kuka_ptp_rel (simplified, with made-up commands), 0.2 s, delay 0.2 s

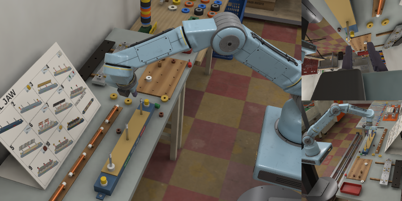R joints -25 47 -3 67 -50 96 -84, 631 171 158, -5 -43 -90, 99 -11 0, 33. Torso joints 505. Base. Camera 238 1097 1003, 25 -71 -66, -94 -33 0

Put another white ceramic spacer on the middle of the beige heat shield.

PTP_REL {A1 3.80, A2 0.74, A3 -1.11, A4 0.92, A5 1.78, A6 -1.44, A7 2.14}
GRIP(33.4)
